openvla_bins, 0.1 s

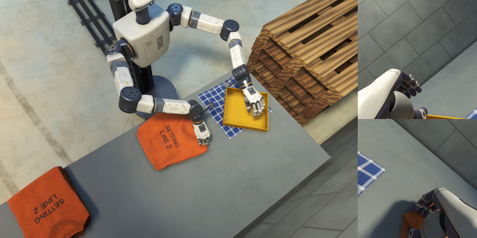R 138 101 1247, -2 40 91, 49 80 -34, 33, tips 15 23 124, 21 71 126, 4 71 125, -12 70 121, -28 73 109. L 395 -37 1176, 22 81 55, -34 -46 82, 32, tips 15 -23 124, 21 -71 125, 4 -71 125, -12 -71 122, -28 -73 109. Base. Camera 2006, 2 -40 -91

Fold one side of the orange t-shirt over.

129 128 129 128 128 128 87 128 128 128 128 128 128 128 128 128 128 128 128 128 128 128 128 128 128 128 128 128 86 128 128 128 128 128 128 128 128 128 128 128 128 128 128 128 128 128 128
